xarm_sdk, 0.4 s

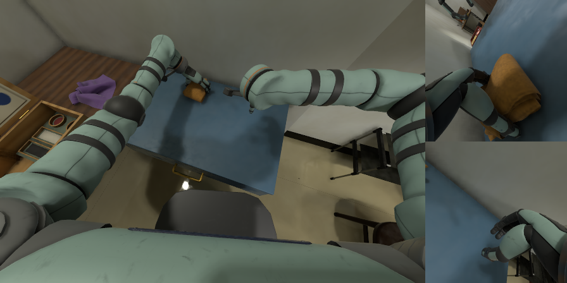R 482 -116 882, 0 0 -100, 89 -46 0, 29, tips 13 19 105, 18 60 105, 3 60 105. L 643 111 789, 17 -5 -98, 22 98 -1, 81, tips 12 11 103, 17 -89 103, 3 -87 104. Base. Head 4 55. Camera 157 4 1288, 41 4 -91, 6 -100 -1
right.set_servo_cartesian([481.7, -115.8, 882.1, -179.9, -0.1, 62.6])
right.set_gripper_position(307)
right.move_thumb(12.5, 18.6, 104.7)
right.move_index(17.9, 60.2, 105.2)
right.move_middle(3.2, 60.3, 105.4)
left.set_servo_cartesian([642.9, 110.7, 788.6, -179.3, 10.4, 167.4])
left.set_gripper_position(850)
left.move_thumb(12.0, 10.9, 102.6)
left.move_index(17.3, -89.1, 103.3)
left.move_middle(2.7, -87.2, 103.9)
base.move(0.0, 0.0, 0.0)
head.move(3.8, 55.0)

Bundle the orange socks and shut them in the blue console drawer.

right.set_servo_cartesian([482.6, -115.5, 881.9, -179.9, 0.0, 62.6])
right.set_gripper_position(309)
right.move_thumb(12.6, 18.3, 104.7)
right.move_index(17.9, 59.6, 105.2)
right.move_middle(3.3, 59.7, 105.4)
left.set_servo_cartesian([642.6, 112.7, 780.6, -180.2, 10.0, 167.2])
left.set_gripper_position(602)
left.move_thumb(12.3, -8.3, 104.3)
left.move_index(18.0, -82.7, 105.0)
left.move_middle(3.8, -70.3, 105.1)
base.move(-0.1, 0.2, 0.0)
